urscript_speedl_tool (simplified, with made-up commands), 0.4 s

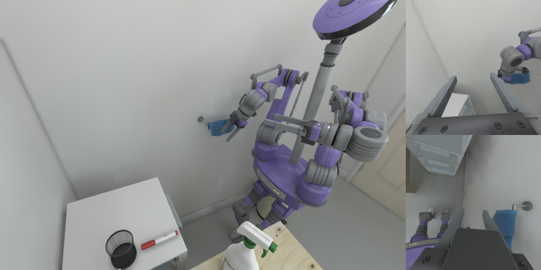R 157 528 791, -35 91 20, -42 -35 84, 44. L 248 283 532, -77 11 63, 64 16 75, 80. Camera 733, 4 56 83, 100 -7 0

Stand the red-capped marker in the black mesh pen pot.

right: speedl(in_tool([0.183, -0.138, 0.034, 0.18, 0.12, 0.05]), a=5)
right: rq_move(114)
left: speedl(in_tool([0.000, 0.000, 0.000, 0.00, 0.00, 0.00]), a=5)
left: rq_move(0)
